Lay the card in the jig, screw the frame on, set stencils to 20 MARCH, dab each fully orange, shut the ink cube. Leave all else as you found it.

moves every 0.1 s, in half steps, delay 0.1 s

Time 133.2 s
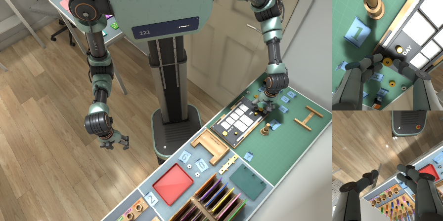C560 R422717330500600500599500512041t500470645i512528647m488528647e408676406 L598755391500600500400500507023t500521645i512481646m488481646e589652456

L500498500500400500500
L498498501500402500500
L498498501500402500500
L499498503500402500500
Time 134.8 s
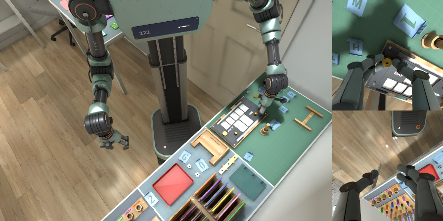C560 R422717330500600500599500512041t500470645i512528647m488528647e408676406 L598756391500600500448500415017t500519646i512485647m488484647e589653456

L500498500500594500500t500496499i500504499m500503499
L500498500499596498500t500487495i500512496m500509496
L498498501497592499500t500478490i500520492m500515493
L497500499498576501500t500475488i500524490m500516493
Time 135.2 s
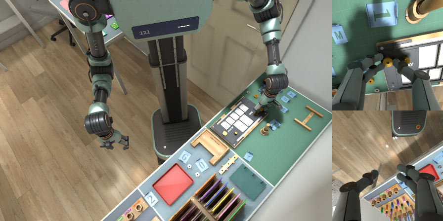C560 R422717331500600500599500512041t500470645i512528647m488528647e408676406 L598756391500600500405500469014t500518645i512486647m488488646e588653456

L500498500500562500500t500476489i500517493m500517493
L500498500500554500500t500479490i500514494m500515493
L498498501500550500500t500484493i500509496m500512495
L498498501500550500500t500481492i500511496m500514494
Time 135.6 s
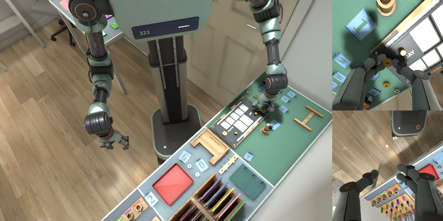C560 R422717330500600500599500512041t500470645i512528647m488528647e408676406 L598756391500600500401500514011t500517645i512489646m488488646e588653456

L500498500500552500500t500483493i500510496m500512495
L500498500500550500500
L500498500500550500500
L500498500500550500500t500481492i500512495m500514494
